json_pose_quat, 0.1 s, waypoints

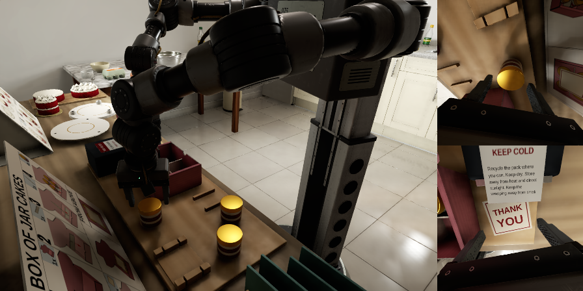R 551 -218 72, 0 0 -100, 47 -88 0, 110. L 593 145 83, -5 -22 -97, 98 -22 0, 73. Base. Camera 626 727 528, -31 -83 -46, -94 34 1
{"right": {"position": [0.551, -0.218, 0.072], "rotation": [0.002, 0.970, 0.241, -0.001], "gripper": 0.110}, "left": {"position": [0.593, 0.145, 0.083], "rotation": [0.071, 0.776, 0.620, -0.090], "gripper": 0.073}, "base": [0.000, 0.000, 0.000]}

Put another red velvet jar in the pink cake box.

{"right": {"position": [0.550, -0.219, 0.072], "rotation": [0.000, 0.972, 0.234, -0.003]}, "left": {"position": [0.594, 0.144, 0.077], "rotation": [0.073, 0.775, 0.621, -0.088], "gripper": 0.044}, "base": [0.000, 0.000, 0.001]}
